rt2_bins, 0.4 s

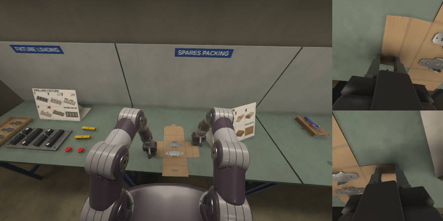R 486 -233 877, 0 8 -100, -2 -100 -8, 41. L 404 109 878, -1 -7 -100, -1 -100 7, 40. Base. Camera 26 0 1696, 72 1 -70, 1 -100 0

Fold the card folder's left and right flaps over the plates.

0 128 131 145 127 127 128 147 129 125 144 128 128 128 150 128 128 128
